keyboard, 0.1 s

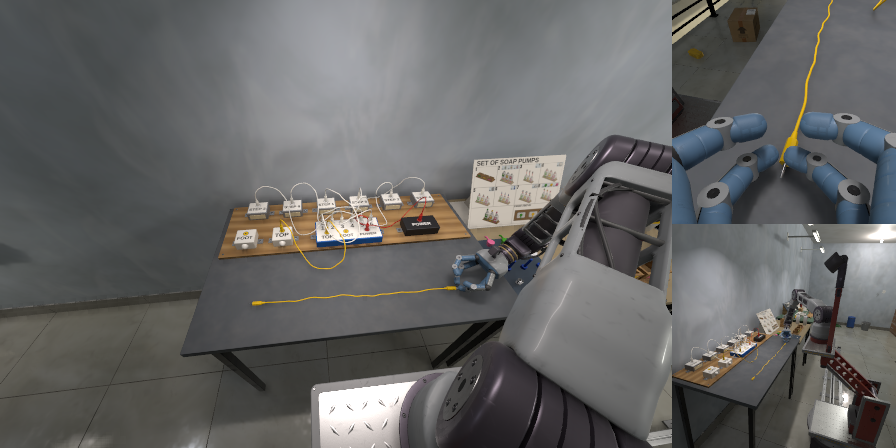R 399 643 383, -81 50 -31, -35 0 94, 22, tips 18 -19 131, 18 19 130, -18 7 144, -18 -13 147. Base. Head -6 45. Camera 692, 0 70 71, 100 0 0

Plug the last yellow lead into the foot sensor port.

> d1 e4
